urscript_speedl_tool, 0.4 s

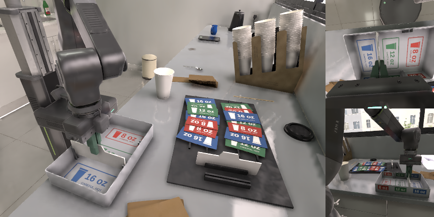R -165 370 357, 0 100 0, 35 0 94, 3. Base. Camera 448, 2 55 83, 100 -4 0

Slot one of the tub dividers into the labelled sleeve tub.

speedl(in_tool([0.000, 0.000, 0.026, 0.00, 0.00, 0.00]), a=5)
rq_move(247)
set_base([0.000, 0.000, 0.000])
